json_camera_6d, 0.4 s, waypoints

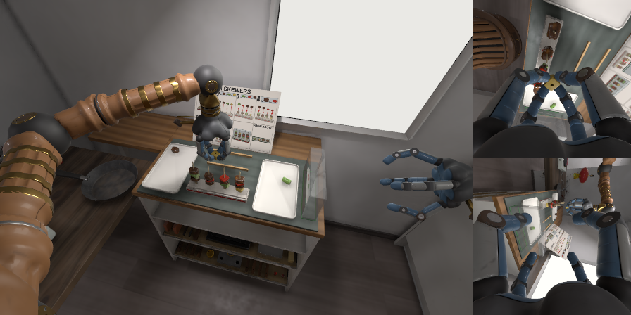R 452 76 629, -92 7 40, -5 -100 5, 112, tips 0 -66 179, 66 0 179, 0 66 178, -66 0 178. L -78 -14 795, 0 70 71, -73 -48 48, 23, tips 0 21 178, 20 0 177, 0 -21 178, -20 0 177. Base. Head 7 45. Camera 759, 0 -71 -71
{"right": {"position": [0.452, 0.076, 0.629], "rotation": [-0.398, -0.030, -0.917, -0.051, -0.997, 0.055], "gripper": 0.112, "thumb": [0.000, -0.066, 0.179], "index": [0.066, 0.000, 0.179], "middle": [0.000, 0.066, 0.178], "ring": [-0.066, 0.000, 0.178]}, "left": {"position": [-0.078, -0.014, 0.795], "rotation": [-0.679, 0.525, -0.513, -0.734, -0.485, 0.476], "gripper": 0.023, "thumb": [0.000, 0.021, 0.178], "index": [0.020, 0.000, 0.177], "middle": [0.000, -0.021, 0.178], "ring": [-0.020, 0.000, 0.177]}, "base": [0.000, 0.000, 0.000], "head": [0.121, 0.779]}

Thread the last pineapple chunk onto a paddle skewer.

{"right": {"position": [0.452, 0.076, 0.629], "rotation": [-0.399, -0.030, -0.917, -0.052, -0.997, 0.055], "gripper": 0.112, "thumb": [0.000, -0.065, 0.179], "index": [0.066, 0.000, 0.178], "middle": [0.000, 0.066, 0.178], "ring": [-0.066, 0.000, 0.178]}, "left": {"position": [-0.108, -0.017, 0.774], "rotation": [-0.660, 0.527, -0.535, -0.751, -0.468, 0.467], "gripper": 0.008, "thumb": [0.000, 0.014, 0.174], "index": [0.013, 0.000, 0.173], "middle": [0.000, -0.010, 0.172], "ring": [-0.014, -0.001, 0.174]}, "base": [0.000, 0.000, 0.000], "head": [0.122, 0.779]}
